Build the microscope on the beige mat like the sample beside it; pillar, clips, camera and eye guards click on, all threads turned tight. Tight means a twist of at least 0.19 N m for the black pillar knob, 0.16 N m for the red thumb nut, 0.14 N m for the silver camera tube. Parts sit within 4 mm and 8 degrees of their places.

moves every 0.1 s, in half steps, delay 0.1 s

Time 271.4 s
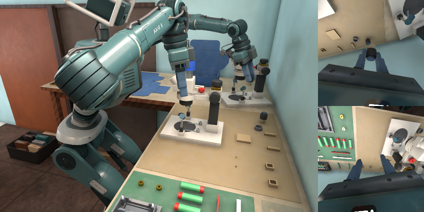C524 R517558401519598501497500600054e469530340 L593568475536592487574480565027e523516537

L423426490514544491500
L416438489513546488500
L410450487512548487500
L403464486510548485500e461472543
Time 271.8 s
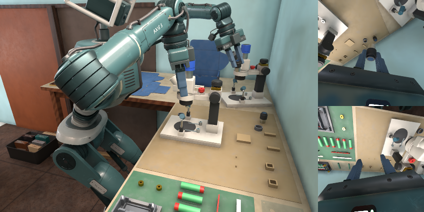C524 R517558401519598501497500600054e469530340 L578555472539590483587469538027e516509543

L400476486509546484500e461476540
Re494494500 L396486485506546484500e466484542
L394492483506548484500e470492540
L394494483503546484500e472494537
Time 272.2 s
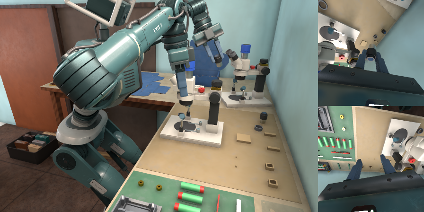C524 R517558401519598501497500600054e468529340 L553550468544586473589454499027e506503555

L394494483502544486500e475496534
L393494482501542484500e476496530
L393494482499542486500e476496524
L396492482498538487500e477496520
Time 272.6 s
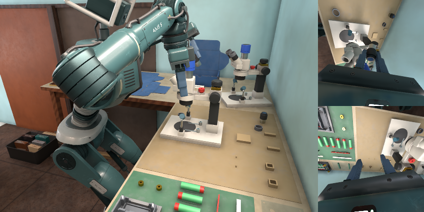C524 R517558401519598501497500600054e468529340 L529548464543581460578444471027e501502561

L398494482497534489500e480494514
L408498483497528492500e483492507
L425504484497522495500e489490501
L457516485497516497500
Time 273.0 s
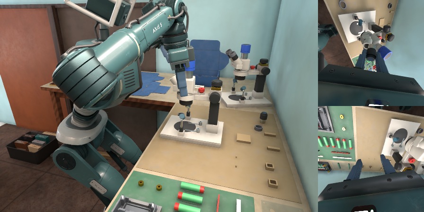C524 R517558401519598501497500600054e468529340 L510548461540577449565437457027e497500563

L489524488499510499500
L505522491
L508514494
L507506498
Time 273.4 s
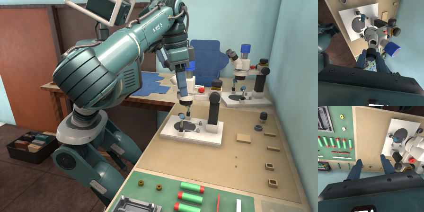C524 R517558401519598501497500600054e468529340 L509552459538576447562437454027e499501561

L506504500499500499500
hold
hold
hold
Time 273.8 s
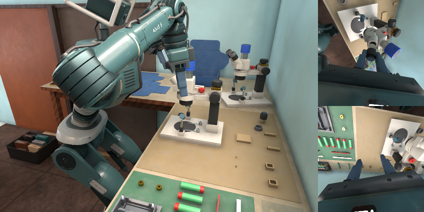C524 R517558401519598501497500600054e468529340 L510553458539575447562436454027e499501561

L504502498
L508506497
L510506495
L508506497500500497500
L507506498
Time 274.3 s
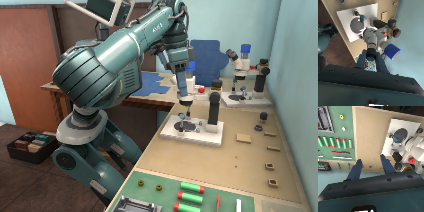C524 R517558401519598501497500600054e468529340 L511554458539575447562436454027e500501560

L504506498
L506508500
hold
hold
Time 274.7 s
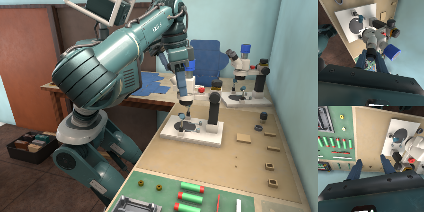C524 R516558401519598501497500600054e468529340 L512554458540574446561435455027e500501561

L503504500
L500502500
L497498500
L497496500
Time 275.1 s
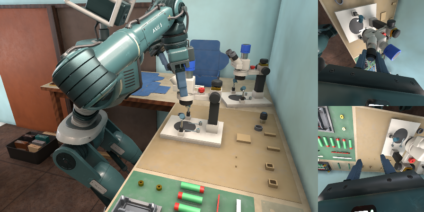C524 R517558401519598501497500600054e468529340 L512554458539575447561435454027e500502561

L497494500
hold
hold
hold
L501504501
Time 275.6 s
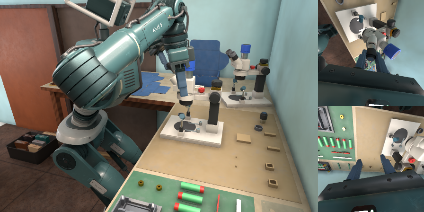C524 R517558401519598501497500600054e468529340 L511553458539575447561435454027e500501560

L503506500500498503500
L504508498
L505506497
hold
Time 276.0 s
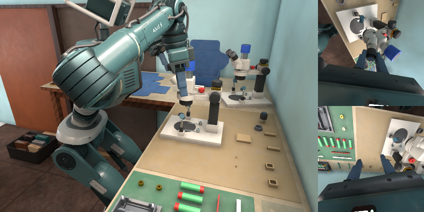C524 R517558401519598501497500600054e468529340 L512555458539576447563436455027e501502560

hold
L500500500
hold
Le496496502
L504506498
L507510498
